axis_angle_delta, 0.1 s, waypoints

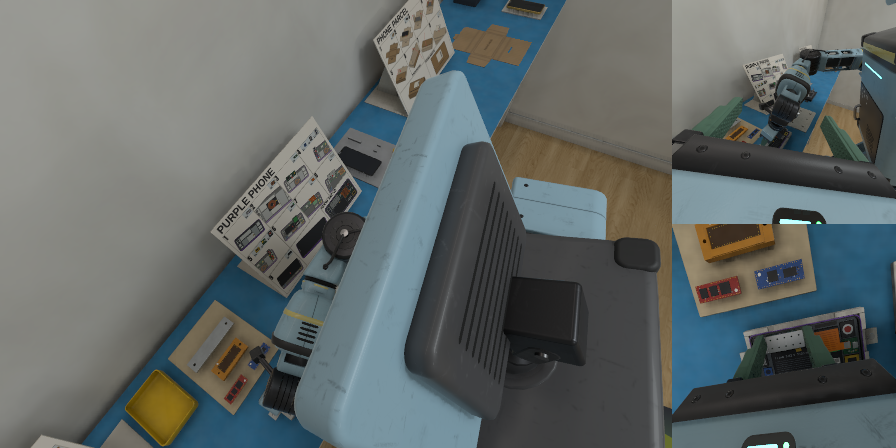R 452 146 881, 34 -6 -94, -18 -98 0, 51. L 340 329 1188, 29 -94 -16, -95 -26 -16, 110. Base. Camera 218 132 1760, 26 -43 -87, -92 -37 -10

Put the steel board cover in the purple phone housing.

right position: 0.0 -0.1 -0.3; gripper: 4.9
left position: -0.1 0.0 0.1; rotation: 0.27 0.84 0.46 0.1
base: 0.0 0.0 0.0
